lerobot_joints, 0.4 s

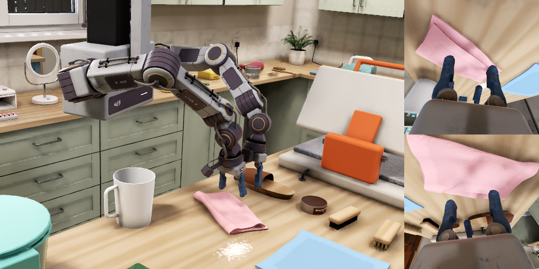R joints 110 2 38 81 27 -25 -76, 451 -46 89, 6 22 -97, -96 27 0, 60. L joints 104 -4 36 62 29 -42 -112, 471 37 89, -6 -22 -97, 96 -28 0, 60. Torso joints 686. Base. Camera 845 -1275 671, -36 88 -31, 92 39 6
{"right_j1.pos": 110.0, "right_j2.pos": 1.9, "right_j3.pos": 37.6, "right_j4.pos": 80.6, "right_j5.pos": 26.7, "right_j6.pos": -24.8, "right_j7.pos": -76.4, "right_grip.pos": 83, "left_j1.pos": 104.4, "left_j2.pos": -3.8, "left_j3.pos": 36.2, "left_j4.pos": 62.4, "left_j5.pos": 28.7, "left_j6.pos": -41.7, "left_j7.pos": -112.0, "left_grip.pos": 83, "t1.pos": 686.0, "forward.pos": 0.0, "left.pos": 0.0, "turn_left.pos": 0.0}

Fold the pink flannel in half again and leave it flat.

{"right_j1.pos": 110.0, "right_j2.pos": 1.8, "right_j3.pos": 37.6, "right_j4.pos": 80.4, "right_j5.pos": 26.8, "right_j6.pos": -24.9, "right_j7.pos": -76.4, "right_grip.pos": 83, "left_j1.pos": 104.4, "left_j2.pos": -3.7, "left_j3.pos": 36.2, "left_j4.pos": 62.5, "left_j5.pos": 28.6, "left_j6.pos": -41.6, "left_j7.pos": -112.0, "left_grip.pos": 83, "t1.pos": 686.0, "forward.pos": 4.0, "left.pos": 83.3, "turn_left.pos": -12.7}
